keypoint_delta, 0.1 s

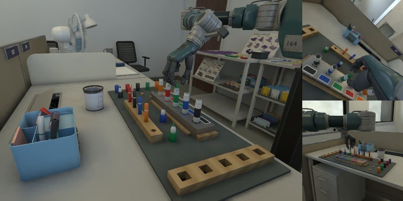R 103 165 618, -2 100 0, -92 -1 -39, 26, tips 15 29 124, 22 69 125, 4 71 124, -10 40 66, -21 39 59. Base. Camera 304, 1 36 93, 100 -3 0

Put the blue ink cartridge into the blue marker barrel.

R473482490510500502500502497t500496500i501501501m502500501r500500499l500500500 B500500500
